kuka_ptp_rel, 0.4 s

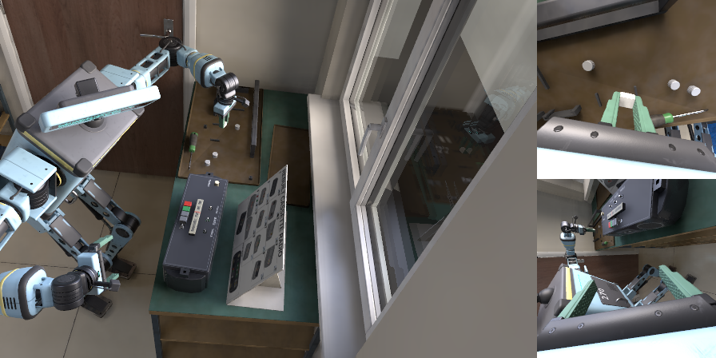R joints 109 89 -67 110 149 -80 -3, 394 -327 232, -5 85 -52, 37 -47 -80, 108. L joints 125 93 -90 116 -89 93 19, 383 493 96, 0 0 -100, -7 -100 0, 23. Torso joints 336. Base. Camera 939 -900 1461, -15 65 -75, 92 36 13

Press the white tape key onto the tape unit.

R: PTP_REL {A1 -0.76, A2 0.02, A3 0.66, A4 -0.03, A5 0.00, A6 0.00, A7 -0.09}
L: PTP_REL {A1 5.62, A2 -12.77, A3 -2.89, A4 7.22, A5 3.37, A6 1.07, A7 6.96}
L: GRIP(15.4)
